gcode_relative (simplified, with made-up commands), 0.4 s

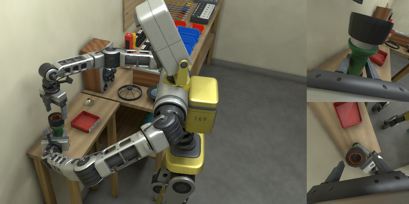R 544 21 1057, 0 0 -100, -91 41 0, 84. L 553 17 928, 23 -94 -24, -97 -23 0, 42. Base. Camera 34 1005 1960, 7 -78 -62, -99 -13 4

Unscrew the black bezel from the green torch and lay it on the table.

T2 G91 G1 X-9.0 Y2.1 Z-5.4 A0.0 B0.0 C0.0 S31.8
